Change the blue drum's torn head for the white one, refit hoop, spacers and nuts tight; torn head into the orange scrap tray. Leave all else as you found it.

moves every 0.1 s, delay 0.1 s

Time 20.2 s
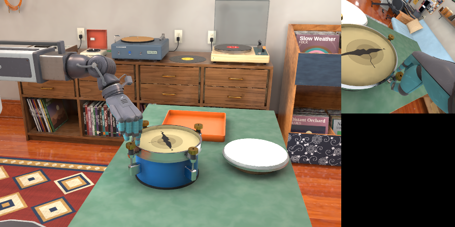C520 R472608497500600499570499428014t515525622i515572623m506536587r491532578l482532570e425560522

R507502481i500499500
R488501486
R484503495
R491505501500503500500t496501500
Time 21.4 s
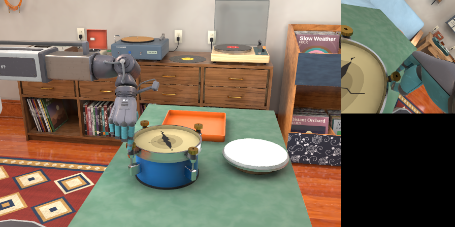C520 R471609492501600500494500400013t515525622i515570623m506536587r491532578l482532570e443561525

R500501500
Rt500502500i500496500
Rt501506500i501493499
Ri501493499
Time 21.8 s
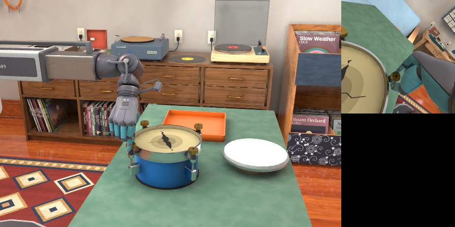C520 R470609492500600500490500400011t515526622i515568623m506536587r491532578l482532570e445561525

Rt500505500i500499500
Rt500505498i500495499m500500499r500500499
Rt501511496i501489498m500499496r500499496l501500497
R500501500500496500500t502513495i502486497m500498496l502499496
R501501500500477500500m500498496r500499496
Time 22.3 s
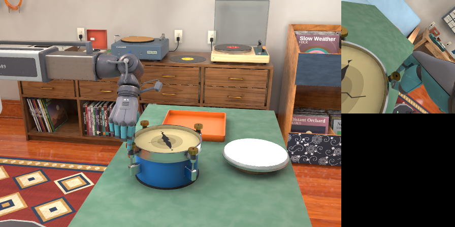C520 R471609492500600500491500400007t515529622i515566623m506536585r491531577l482532569e445561525

R501501500500457499500m500498496r500499496l502500496
R500501500500447499500i502487497m501498496r500499496l502500496
R501501501500445499500t500514496i502485497m501499496r500499496
R501501501501445499500m500499496r500499496l501499496
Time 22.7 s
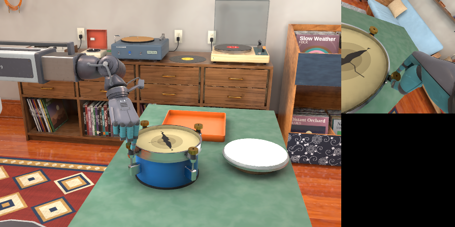C520 R471609492499600500551500414005t516530622i515566623m507533580r491530573l483531564e432561522

R501500501501445499500m500499496r500499496l500499496
R501500501501445499500m500499496r500499496
R500501501501445498500m500499496r500499496l500500498
R500501501501445499500t502515495m500499496r500500496l501501498
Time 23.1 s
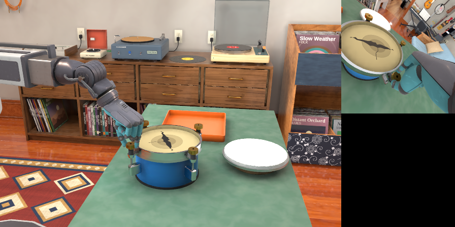C520 R471609492499600499597501477005t514529622i515564623m507532575r492529569l483530559e421561508

R501500501501445499500i502487497m500500496r500500496
R501500501501444499500
R500499501501448499500m500501497r500500497
R501498501501467500500
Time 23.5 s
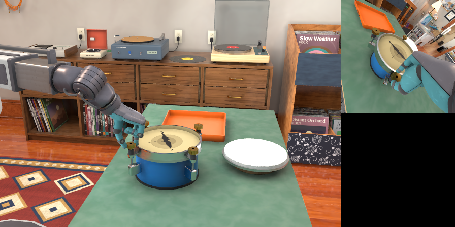C520 R471609492501600499584500555005t515528622i516564622m507532571r492529566l484531557e426561490

R501497501501487501500
hold
hold
hold
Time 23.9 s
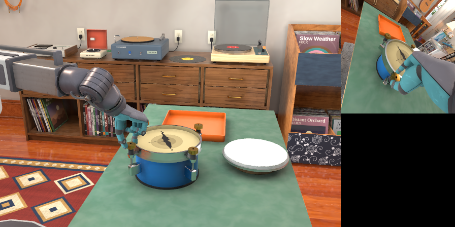C520 R471609492501600500571500570006t516528622i516563622m507533570r492529565l484531557e432561483

R501501501t500509498i501494499
R501502501t501500500i500499500r500500501l500500501
R500502501t500499500i500501500r500500501l500500501
R500502500500504500500i500501500r500500499l501500500
R500502500500523500500t500500499i500502500r500500499l500500499
R500502500499544501500t500499500
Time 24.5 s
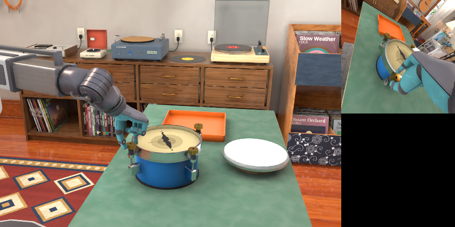C520 R471609492501600500572499569009t516525623i516564623m507533570r492529566l483531557e432561484

R500502500499554501500t500497499i500504500
R500501500499556500500t500497500i500504500l500500501
R500501500499556500500
R500501500499556500500t500499500m500500503r500500503l500500505
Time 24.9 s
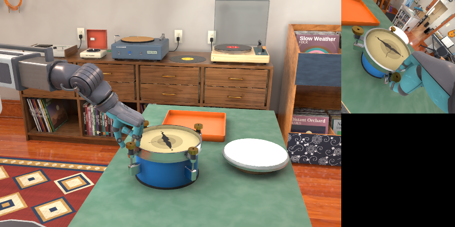C520 R471609492499600500600501505013t516523622i516568623m507533570r492529566l483531556e421561499

R501501500499556500500t499501500m500501510r500500505l500500505
R501501500498552500500i499501501m500501507r499502509l500501510
R501500499498534500500m499502510l499501506
Rt500501500m499502507l500500504
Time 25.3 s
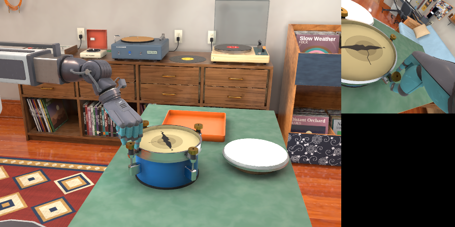C520 R471609492500600501573501432014t515523622i515570623m507533577r492529571l483531562e424561516

Rm499502507r500501503l500501502
R500502501499500500500t500503500i500496500m500502505r500501503l500501505
Rt500506500i501492499l500501505
Rm500501502
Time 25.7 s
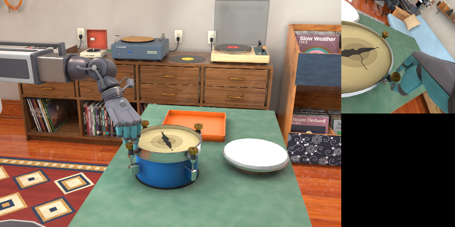C520 R471609492500600500565500424014t515524622i515570623m506535585r491531577l482532567e426561518

Rt500505500i500499500
Rt500501499i500501500
Rt500506498i500495499m500500499r500499498
Rt501511496i502488498m500498496r500499496l501500497
Rt501515495i502485497l501499496
R501501500500496500500m500498496r500499496l502499496
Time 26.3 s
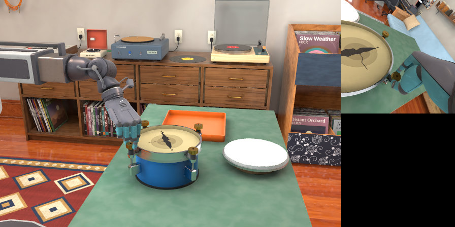C520 R471609492500600500565500424007t515529622i515566623m506536586r491531578l482532569e426561519

R501501500500477500500t501515495i502486497m501498496r500499496l501499496
R501501501501457500500i502486497m501498496r500499496l501500496
R501501501501447500500t502515495m500499496r500499496l501499496
R501500500500445499500m500499496r500499496l501500496
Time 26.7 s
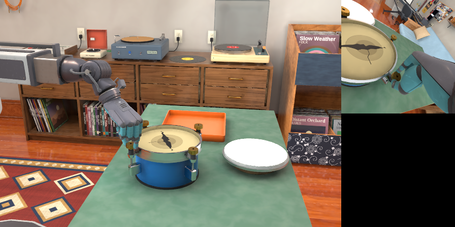C520 R471609492499600500586500449005t515530621i515566623m507533580r491530573l483531564e422561512

R501500501500444499500m500499496r500499496l501500496
R501501501501444499500m500499496r500499496
R501500501501444499500m500499496r500499496l500500498
R501499501501448500500m500499496r500500496l500500498
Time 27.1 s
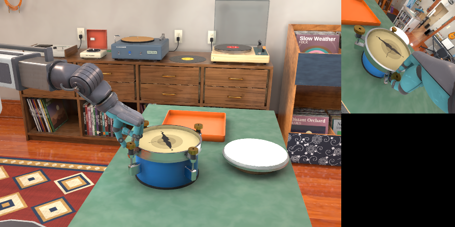C520 R471609492500600499596500527005t515529622i515565623m507532576r492529569l484531559e423561494

R501498501501467500500
R501497501501487501500i502488497m500500497r500500497
hold
Rm500501498r500500497
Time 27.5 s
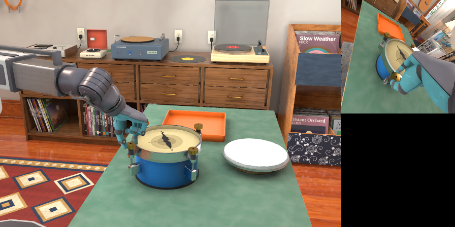C520 R471609492501600499571500570005t517528622i516564622m507532572r492529566l484531557e432561484

hold
hold
R500501501t500509498i501494499r500500499
R500502501t500499500i499500500m500500501r500500501
R500502501i500501500
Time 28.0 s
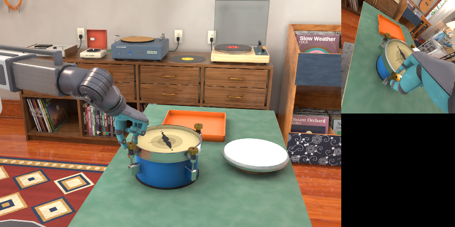C520 R471609492501600500571500570006t517527622i516564622m507533570r492528565l483531556e432561483

R501502501500504500500
R501502500500523500500t500500499i500501500
R500502500500543501500t500499500i500502500r500500499
R499502500500553501500t500499500i500503500
